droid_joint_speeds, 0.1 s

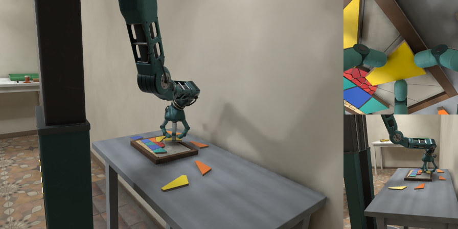R joints -29 12 71 39 -84 86, 367 235 835, 1 -1 -100, 47 -88 1, 39, tips 0 -28 137, 24 14 137, -25 14 136. Torso joints 823. Base. Camera -176 -701 1230, 47 84 -25, 88 -48 4

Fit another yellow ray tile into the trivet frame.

[0.00, 0.04, -0.14, 0.00, 0.05, -0.09, 0.83, 0.000, 0.000, 0.000, 0.000, 0.000, 0.000, 0.000, 0.000, 0.000, 0.000, 0.000, 0.000, 0.00]
